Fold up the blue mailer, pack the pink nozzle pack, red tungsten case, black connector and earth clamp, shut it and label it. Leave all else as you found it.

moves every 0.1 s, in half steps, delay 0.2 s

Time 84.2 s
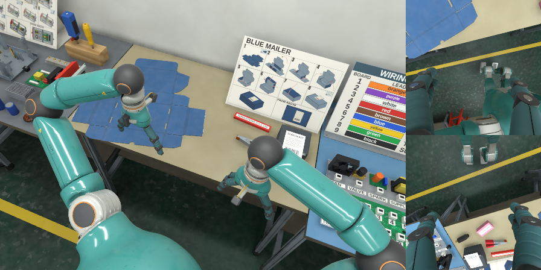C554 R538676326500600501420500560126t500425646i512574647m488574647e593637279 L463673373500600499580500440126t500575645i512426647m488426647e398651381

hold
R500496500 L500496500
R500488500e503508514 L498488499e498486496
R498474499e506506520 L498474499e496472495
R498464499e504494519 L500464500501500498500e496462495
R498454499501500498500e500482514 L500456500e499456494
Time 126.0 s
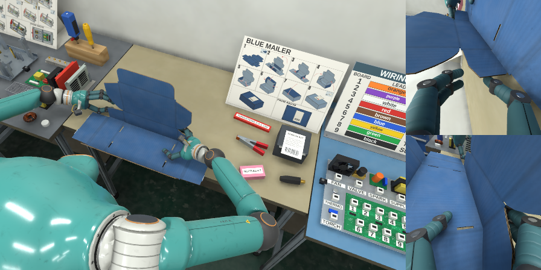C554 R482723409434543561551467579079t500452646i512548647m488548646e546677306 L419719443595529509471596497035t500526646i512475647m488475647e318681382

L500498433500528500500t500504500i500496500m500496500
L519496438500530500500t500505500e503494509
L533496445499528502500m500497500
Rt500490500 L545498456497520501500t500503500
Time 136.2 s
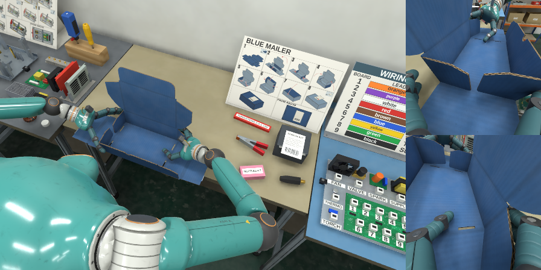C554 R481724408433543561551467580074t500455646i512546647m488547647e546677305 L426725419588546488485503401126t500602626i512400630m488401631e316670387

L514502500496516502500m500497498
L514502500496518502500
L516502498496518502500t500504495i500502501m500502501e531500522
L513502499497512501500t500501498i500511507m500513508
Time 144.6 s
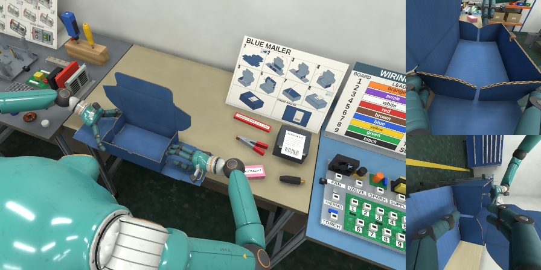C554 R488714379415534539469406515050t500466645i512533647m488533646e543687284 L429725417583547471467500405126t500596631i512415639m488420643e323671393

R536494433493512488500t500496500i500505500m500505500
R538506434493512488500t500497500m500503500
R540516435495514490500e506450428
R536520440494512491500
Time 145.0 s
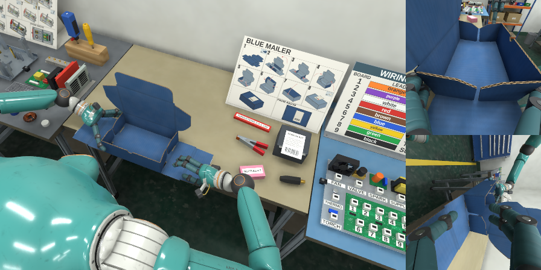C554 R495714367422542545463409521058t500462645i512537647m488537646e547677266 L429725417583547471467500406126t500596631i512415639m488420643e323671393

R522514462496506495500
R508506488499502497500 Li500501500m500517506
hold
hold
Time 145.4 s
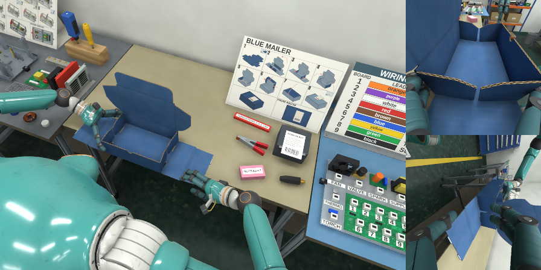C554 R500717359426547549461412526060t500461645i512538647m488538646e547670257 L429725417583547471467500406126t500596631i512415639m488420643e323671393

R501526503 L501506498t500490506i500502501m500520506
R503550507 Lt500485509i500506503m500524507
R508548522499498502500 L502508497t500484509m500525507
R514532538 Li500506503
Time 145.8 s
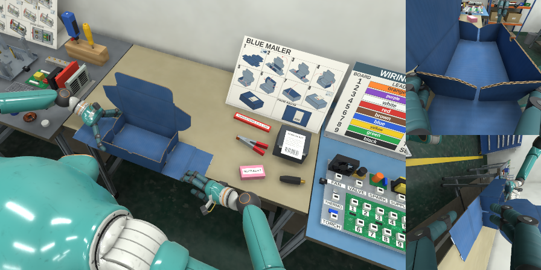C554 R501722359426547549461412526060t500461645i512538647m488538646e545674259 L429725417583547471467500406126t500596631i512416640m488421643e323671393

R519516548 L504510498m500525508
R519506548 L504512498
R513500532
R506496513
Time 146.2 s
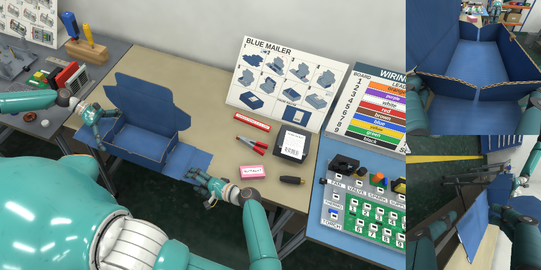C554 R504726369426547548461412526060t500461645i512538647m488538646e545681268 L429725417583547471467500405126t500595631i512417640m488421643e323671393

R503474502
R502450504500498500500e519466500
R506442520488496507500 Li500504502m500526508
R507442540477494514500
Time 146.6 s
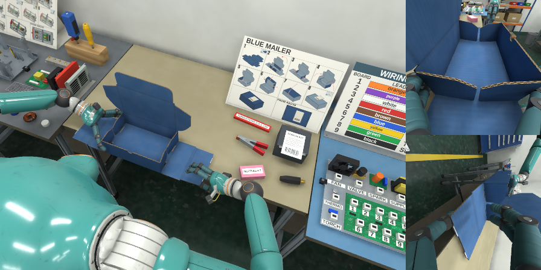C554 R505719370425547547461412526060t500461645i512538647m488538646e547678269 L429725417583547471467500405126t500595631i512417640m488421643e323671393

R502442552473494516500
R495444556471492512500t500501500 L505512496
R491446566470490509500
R488450573472490503500t500502500
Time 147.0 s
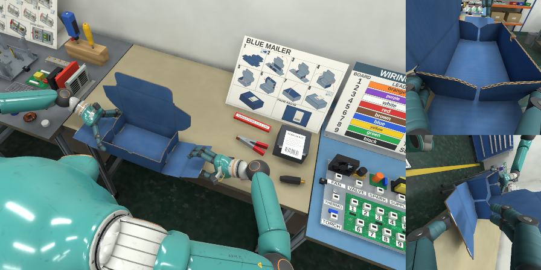C554 R505709379419547534467415541061t500459645i512538647m488538646e550673285 L429725417583547472468500405126t500595630i512417640m488421643e323671393

R483460563483492501500t500503500 L506512494i500503502
R482466553494494501500 L508512495
R491474558499496502500
R499478571502498504500t500503500e480492571
